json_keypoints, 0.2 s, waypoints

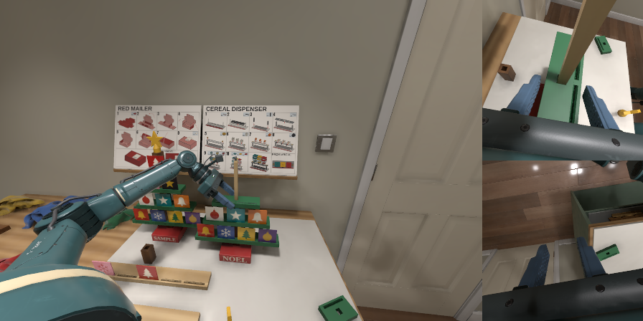R 337 -313 258, 15 10 -98, -51 86 1, 42. L 516 331 252, 32 -67 -67, -91 -42 -1, 62. Base. Head 31 20. Camera 109 48 582, 81 48 -34, 52 -86 0
{"right": {"points": [319.0, -324.6, 375.5, 353.0, -339.4, 257.3, 321.7, -286.2, 257.7]}, "left": {"points": [478.3, 411.5, 332.7, 479.0, 313.5, 252.1, 553.8, 348.3, 252.7]}, "base": [0.0, 0.0, 0.000], "head": [0.541, 0.350]}

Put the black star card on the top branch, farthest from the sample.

{"right": {"points": [318.9, -324.5, 375.6, 353.0, -339.3, 257.4, 321.7, -286.2, 257.8]}, "left": {"points": [470.7, 426.7, 348.0, 471.7, 329.0, 267.0, 546.3, 364.1, 267.6]}, "base": [-0.1, 0.2, 0.000], "head": [0.539, 0.350]}
